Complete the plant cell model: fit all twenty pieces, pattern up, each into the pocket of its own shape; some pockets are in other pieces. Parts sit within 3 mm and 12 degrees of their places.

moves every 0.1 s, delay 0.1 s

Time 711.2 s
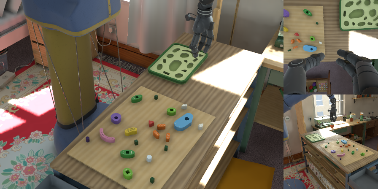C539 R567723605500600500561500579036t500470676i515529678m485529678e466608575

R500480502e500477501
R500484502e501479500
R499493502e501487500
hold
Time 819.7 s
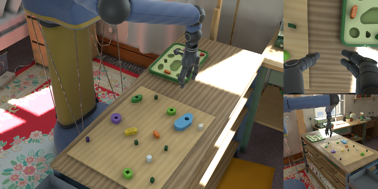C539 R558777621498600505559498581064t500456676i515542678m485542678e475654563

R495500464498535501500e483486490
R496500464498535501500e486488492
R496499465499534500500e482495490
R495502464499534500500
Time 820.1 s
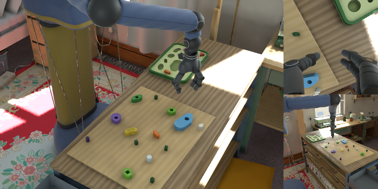C539 R557777605499600503591499540064t500456676i515542678m485542678e467653558

R495501464499534501500
R495499464499535501500e485500492
R496500465498535500500e489489495
R496500465498534500500e489489495
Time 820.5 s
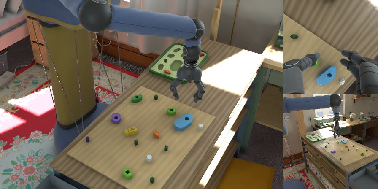C539 R555777589500600503599500490064t500456676i515542678m485542678e459656553

R496500466498531501500e490499495
R495501464499528501500e488503494
R495502468499521500500e491502496
R496502472499513500500
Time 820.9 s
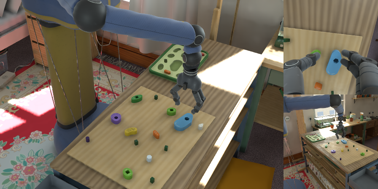C539 R554777573500600501584501445064t500456676i515542678m485542678e455655551

R498503481499506500500
R499505489499502500500
R499506495
hold
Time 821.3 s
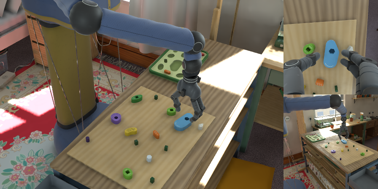C539 R553779564500600500576501435064t500456676i515542678m485542678e453656550

R500502501
hold
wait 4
R499499502
hold
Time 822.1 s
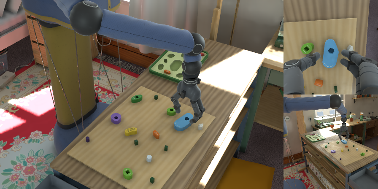C539 R553780563500600500576500435064t500456676i515542678m485542678e453657550

hold
hold
R500506502
R500511502
R500513502
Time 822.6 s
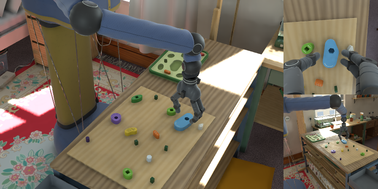C539 R553781563500600500576500435064t500456676i515542678m485542678e453657550

R500512501
R499509501
R499506501
R500503501
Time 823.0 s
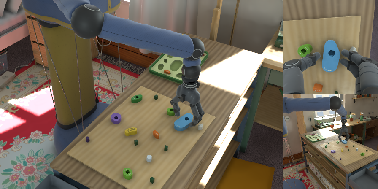C539 R553786563499600500576500435064t500456676i515542678m485542678e453660550

R500502501
hold
hold
hold
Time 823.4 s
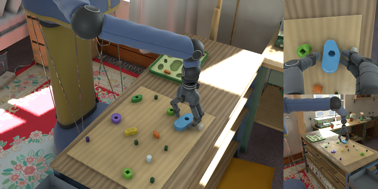C539 R553787563500600500576500435064t500456676i515542678m485542678e453661550

Rt500505500i500495500m500495500
hold
Ri500495500
Rt500505500i500495500m500495500
Rt500505500i500495500m500495500
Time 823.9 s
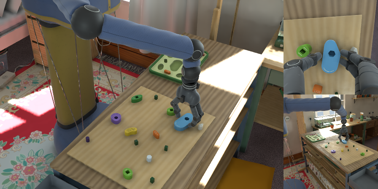C539 R553787563500600500576500435055t500461676i515538678m485538678e453661550

Ri500495500
Rt500501500i500499500m500499500
Rt500504499i500497499m500497499
Rt500508498i500494498m500495499
Rt500509498i500493498m500494499
Rt500509498i500493499m500493499
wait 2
R500491502
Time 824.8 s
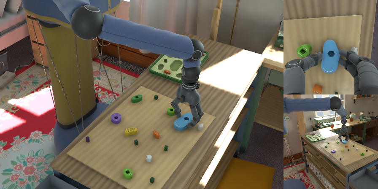C539 R553787563500600500576500435048t500464676i515535678m485535678e453661550

R500483503e498485499
R499478511500496499500
R499477521500490500500
R499484531499480501500
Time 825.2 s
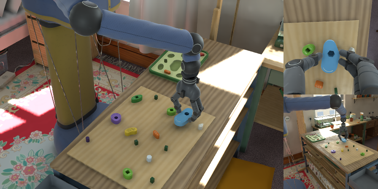C539 R553780566501600500579500439048t500464676i515534678m485535678e452657549

R500490538499471500500e508482505
R499496540500467500500
R499498538500466501500
R498499537500465501500
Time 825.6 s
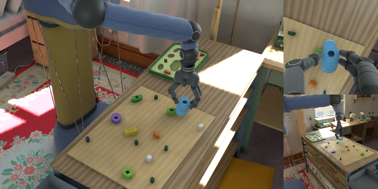C539 R552776581501600499597499477048t500464676i515534678m485535678e455651551

R498500537500465501500e512487507
R499500538501464500500e513487508
R500500537501465500500e514487509
R498501537500465501500e515488510
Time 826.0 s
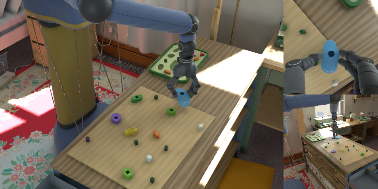C539 R551776597500600500596500529048t500464676i515534678m485535678e461647554

R499500537500465500500e516488511
R499500537500466500500e514488510
R498499537500466500500e516487512
R498500537500465500500e517488513
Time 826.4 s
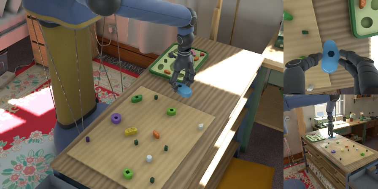C539 R550776612500600499568500573048t500464676i515534678m485535678e468643559

R499499537500465500500e517486514
R499501537500465501500e518487515
R499500536500465501500e518489515
R499499537500465500500e517489515
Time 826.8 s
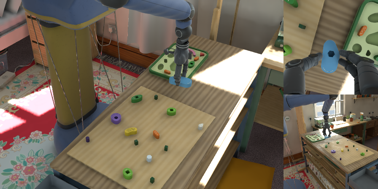C539 R549776627500600499522501598048t500464676i515534678m485535678e476639566

R499500537500466500500e517487516
R498501537500466500500e518487518
R499500537500465500500e518486519
R499500537500465500500e518487520
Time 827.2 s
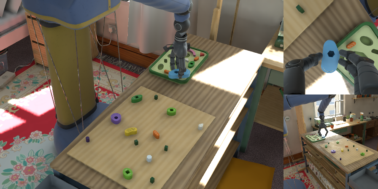C539 R549776642500600499471501596048t500464676i515534678m485535678e485635574

R499500538501465500500e519486523
R499500537501465500500e518486523
R499500537500466500500e518488523
R498502537500469500500e518491523
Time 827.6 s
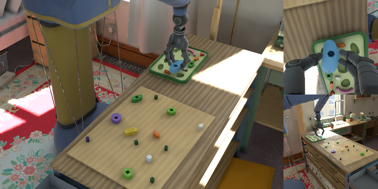C539 R548776658500600500427500568048t500464676i515534678m485535678e494631584

R498503537500473500500
R499505532500482500500
R499507526500491500500
R499509516501496500500
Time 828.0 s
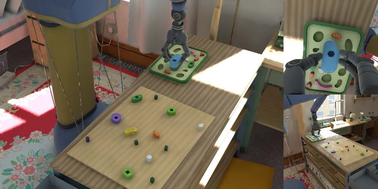C539 R547778672500600500408500540048t500464676i515534678m485535678e503630595

R500510507
R500508502
hold
hold
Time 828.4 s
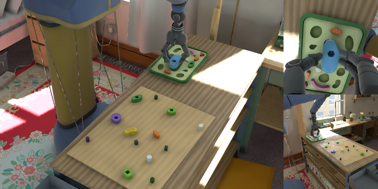C539 R547781675500600501407500538048t500464676i515534678m485535678e505633597

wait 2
R500502501
R501504501
R501506501
R502506501500499500500
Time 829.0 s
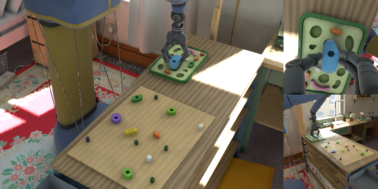C539 R547782675500600501407500538048t500464676i515534678m485535678e505634597

R502506501
R502506501
R501506501
R500506501
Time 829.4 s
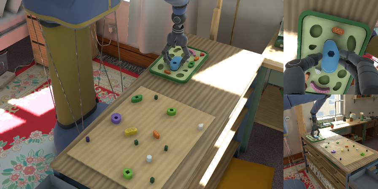C539 R548784675500600501407500537048t500464676i515534678m485535678e506636597

R500506501
R500506501
R500506501
hold
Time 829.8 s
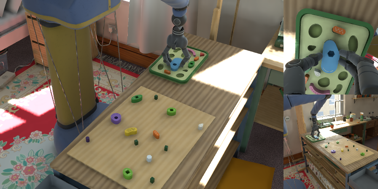C539 R548787675500600501407500537048t500464676i515534678m485535678e507638597

hold
R500500501
hold
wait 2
R500501502t500506499i500495499m500495499
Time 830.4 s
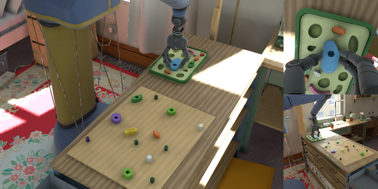C539 R548787675500600501407500537048t500464676i515534678m485535678e507638597

Rt500502500i500499500m500499500
Rt500499500i500501500m500501500
Rt500498500i500503500m500503500
Rt500497500i500504500m500504500
hold
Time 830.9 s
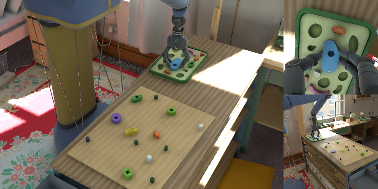C539 R548787675500600501407500537052t500462677i515536678m485537678e507638597

Ri500503500
hold
Ri500502500
R500498501
R500495501
R500490501
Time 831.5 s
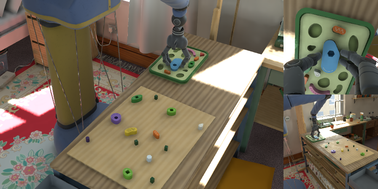C539 R548787675500600501407500537057t500460677i515539678m485539678e507638597

R499489501
R500493501t500499500
hold
hold
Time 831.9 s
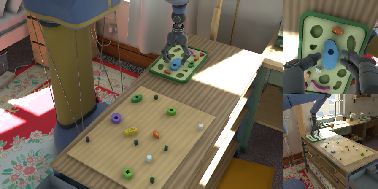C539 R548782675500600501407500537057t500460677i515539678m485539678e506635597

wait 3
R499501501
hold
hold
R500500501t500501500i500499500m500499500
R498494500t500505500i500495500m500495500
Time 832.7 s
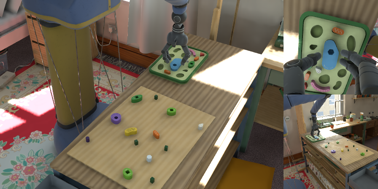C539 R548783675500600501407500537057t500459677i515539678m485539678e506635596

R496487496
R489487487500502500500t500505500i500495500m500495500
R482491477500504500500t500505500i500495500m500495500e478484479
R476496468500508500500t500505500i500495500m500495500
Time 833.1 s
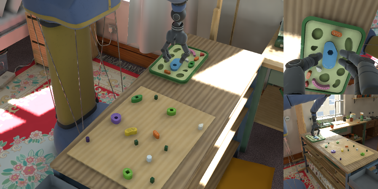C539 R546778672500600501407500538048t500464677i515535678m485535678e502632593

R472498462500511500500t500502500i500499500m500499500
R467500455500513500500t500505499i500497500m500497500e458493461
R463501450499515501500t500502500i500499500m500499500e453492459
R461501448499516501500t500504499i500497499m500496499e447493458
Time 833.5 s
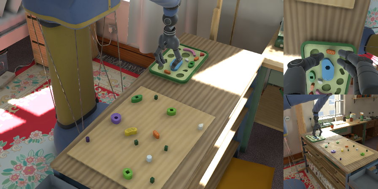C539 R534777655501600501414500551040t500468677i515531678m485531678e488630579

R459501445499516501500t500499500i500499500m500499500e441492458
R459500447500516500500m500501500e438492462
R462500450500515500500m500501501
R465501453499514501500
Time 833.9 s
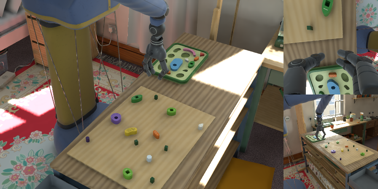C539 R518777632501600501429500570037t500470676i515529678m485529678e465629561

R468501458499513501500
R474501465499511501500e447510476
R477502470499508501500e447523476
R480503474499506501500e452525480
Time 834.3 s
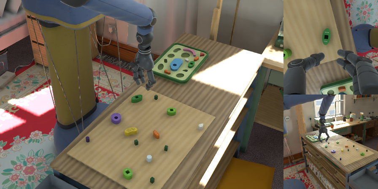C539 R505777613501600500443500582038t500469676i515529678m485530678e442632549

R484504480e463515487
R490505487499502500500e475509492
R495507494e485509495
R498506498e487510495
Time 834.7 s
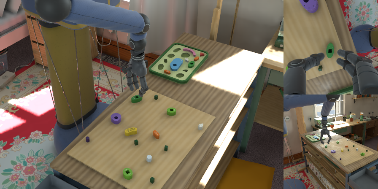C539 R498778603500600500448500586038t500469676i515529678m485530678e427641542

Re489509496
hold
hold
hold
